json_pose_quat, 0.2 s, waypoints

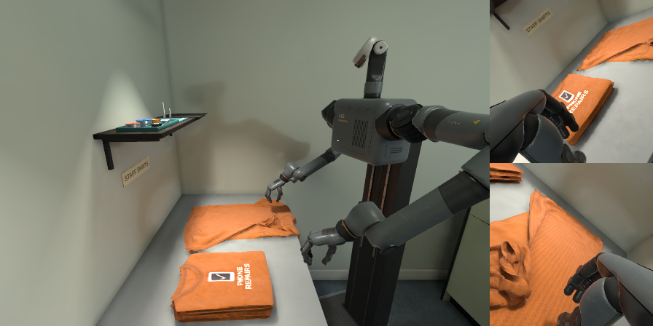R 306 -375 98, 1 0 -100, 97 -25 1, 24, tips 17 26 123, 25 68 124, 6 67 125, -14 67 121. L 420 252 203, 7 -6 -100, -80 59 -9, 28, tips 17 -24 124, 26 -69 125, 6 -69 125, -15 -69 121. Base. Camera 808 785 722, -26 -92 -29, -96 27 -2
{"right": {"position": [0.306, -0.375, 0.098], "rotation": [0.002, 0.790, 0.613, 0.006], "gripper": 0.024, "thumb": [0.017, 0.026, 0.123], "index": [0.025, 0.068, 0.124], "middle": [0.006, 0.067, 0.125], "ring": [-0.014, 0.067, 0.121]}, "left": {"position": [0.420, 0.252, 0.203], "rotation": [0.017, -0.450, 0.892, -0.040], "gripper": 0.028, "thumb": [0.017, -0.024, 0.124], "index": [0.026, -0.069, 0.125], "middle": [0.006, -0.069, 0.125], "ring": [-0.015, -0.069, 0.121]}, "base": [0.000, 0.000, 0.000]}

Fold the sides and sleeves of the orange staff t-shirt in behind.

{"right": {"position": [0.308, -0.372, 0.097], "rotation": [0.002, 0.793, 0.610, 0.005], "thumb": [0.017, 0.025, 0.123], "middle": [0.006, 0.068, 0.124], "ring": [-0.015, 0.068, 0.121]}, "left": {"thumb": [0.016, -0.024, 0.123], "index": [0.025, -0.069, 0.124], "ring": [-0.014, -0.069, 0.121]}}
